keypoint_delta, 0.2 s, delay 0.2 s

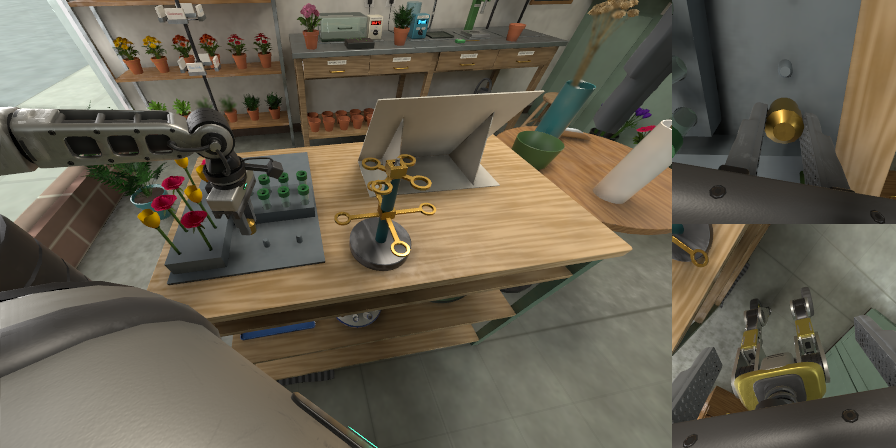R 227 62 122, 0 100 0, 87 0 -50, 110. L -194 392 354, 0 100 0, -4 0 -100, 28. Base. Head 30 48. Camera 484, 0 74 67, 100 0 0

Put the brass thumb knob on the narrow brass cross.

R500500500 L563442502507500529492500472 B500500500
